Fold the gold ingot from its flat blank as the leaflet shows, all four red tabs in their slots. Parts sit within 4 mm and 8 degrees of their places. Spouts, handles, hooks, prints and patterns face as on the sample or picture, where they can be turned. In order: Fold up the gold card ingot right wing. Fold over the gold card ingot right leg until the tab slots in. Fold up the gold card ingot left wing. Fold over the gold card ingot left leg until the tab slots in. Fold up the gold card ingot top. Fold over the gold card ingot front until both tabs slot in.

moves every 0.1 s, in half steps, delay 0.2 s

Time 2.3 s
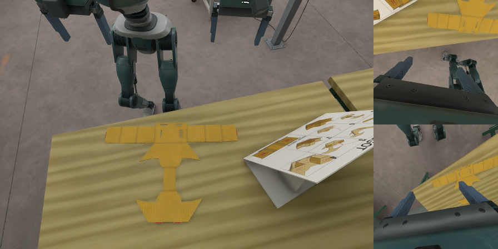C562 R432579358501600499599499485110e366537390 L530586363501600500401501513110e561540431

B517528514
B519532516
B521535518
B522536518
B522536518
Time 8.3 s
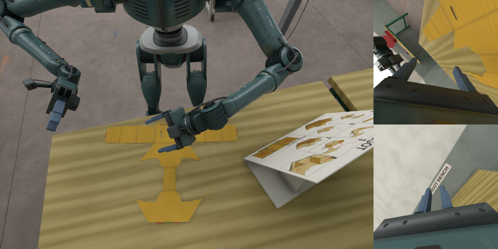C562 R404603310517478404440575472021e344585409 L466638317422562505534549420091e567602357

R487508542498488444500 L470556531481542443500
R494506540498484444500 L469556527481540441500
R499506536499482446500 L468552523477536442500
R504506532500480449500 L461544521475532449500
R509506527501482453500 L458534520478526459500
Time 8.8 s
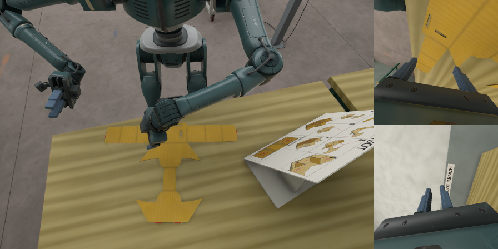C562 R400605321513469406486593467021e343582413 L457653325468593514516520403091e541592346

R509504520501486464500 L463526516481518468500
R507504515500488475500 L473518513486512477500
R503502508500494487500 L485508507492506488500
R501500502
R502498499500500500500 L500500500
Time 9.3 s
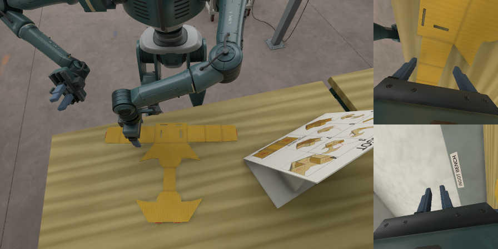C562 R402606327515465408522592468021e343583413 L449660329500600501500501400091e519588346

hold
hold
hold
hold
R503502503499496492500 L504508505500502500500
R505504509501492483500 L507516508
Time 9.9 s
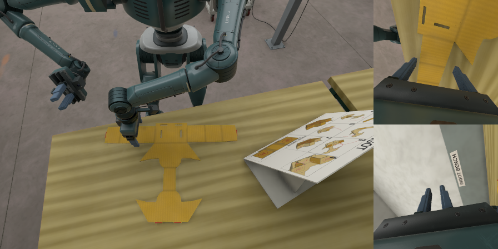C562 R402606327515465408522592469021e343583413 L449660329500600500500500400091e519588346

R509506514501488472500 L509522508
R512506517503484463500 L506520504
R516508518501482460500 L503518503
R516510518503482459500 L503516501
R518510517503482459500 L503514501
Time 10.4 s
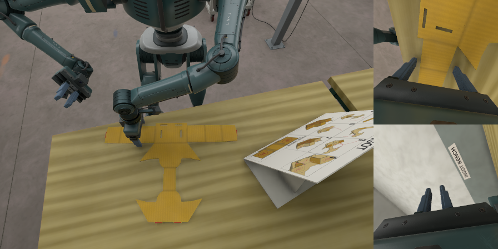C562 R405608331516462409549583474021e343586413 L450665331500600500499500400091e521591347

R518510517503482459500 L500510500500500500479
R520512516503482457500
R520512515503482459500
R521514512503484459500
R523514511503484459500 L500506500
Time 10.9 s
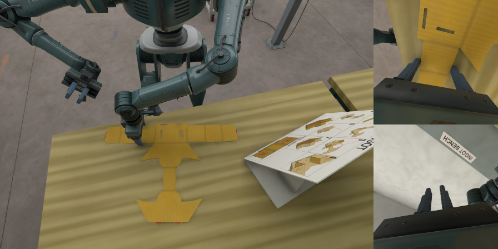C562 R410611335516458411580558487021e345592411 L450666331500600501499501400074e521591347

R523516511505486458500e513534487
R523516511505486458500e513532483 L500506500499500503495
R525516511503488459500 L500502500499500509500
R526518508503488459500 L500498500499500517500
R528520508505490458500 L502490499499500530500
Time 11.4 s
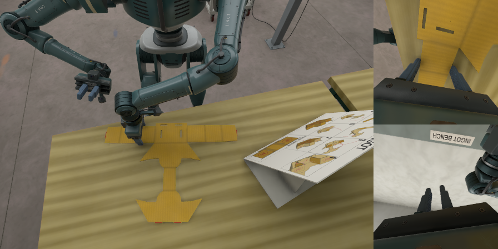C562 R416615339511456411597523500021e348601408 L450666331499600501499501400073e522592347

R530520509505492458500 L504486499499500540500
R532522508506494460500 L506482498498500545500
R532524508508496460500 L508482497499500547500
R532526508508496461500 L509482497499500547500
R534526508508498461500 L511482496499500547500
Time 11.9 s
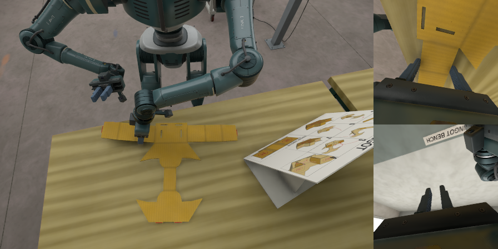C562 R424621341501458409599485508021e356615406 L451662331466594501500501400073e542595347

R538526506509502463500 L512484498499502547500
R540528508512504467500 L514484498499502547500
R536526507511504469500 L516486497498500545500
R532524506510504473500 L516488497499500540500
R527520504508504479500e537530496 L516492497498498532500
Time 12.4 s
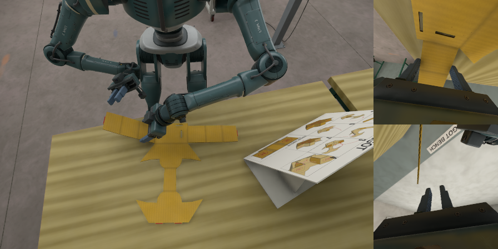C562 R434628343487468406588454504021e368629406 L454657331430572501499501400073e561605356

R520514504506502485500e526520496 L512496498497498524500
R511508503504500492500e512508498 L508498497498500513500
R503504501 L504502499
hold
R500500500500500500500
